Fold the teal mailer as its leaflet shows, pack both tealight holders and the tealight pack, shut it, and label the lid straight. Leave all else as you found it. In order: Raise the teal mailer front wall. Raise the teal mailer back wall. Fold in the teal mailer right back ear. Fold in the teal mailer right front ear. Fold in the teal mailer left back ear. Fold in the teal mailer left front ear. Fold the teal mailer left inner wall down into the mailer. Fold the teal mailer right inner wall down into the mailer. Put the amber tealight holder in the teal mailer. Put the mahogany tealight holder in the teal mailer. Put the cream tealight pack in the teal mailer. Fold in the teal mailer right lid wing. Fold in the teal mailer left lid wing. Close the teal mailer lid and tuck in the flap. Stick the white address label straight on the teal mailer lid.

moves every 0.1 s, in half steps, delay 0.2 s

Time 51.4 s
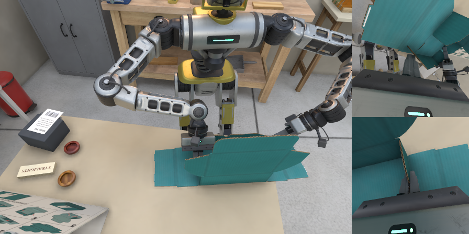C549 R521668332503584446400500494002e449610372 L589664356433574496435440453000e667606414

L431504466513504435500
L427502486514504431500
L427498512513502437500
L429498536512502447500
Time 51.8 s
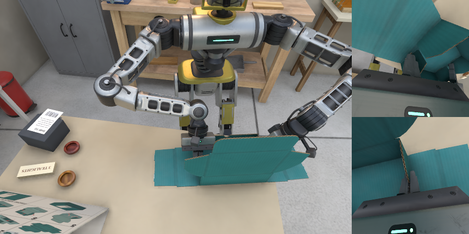C549 R521668332503584446400500494002e449610372 L575665347473596506415479452000e648601385

L448500545511502467500
L467500539
L495500510
L518500474496500504500
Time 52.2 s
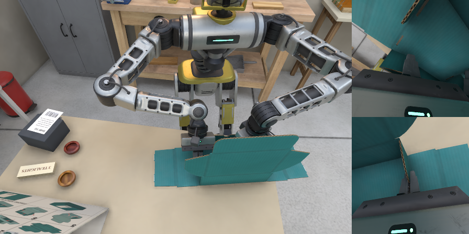C549 R521668332504584446400500493002e449610372 L564665355500599513412506452000e631598373

L544502456492498523500
L563502459488496547500
L572492476486496553500e618520592
L574480492488498547500e600510596
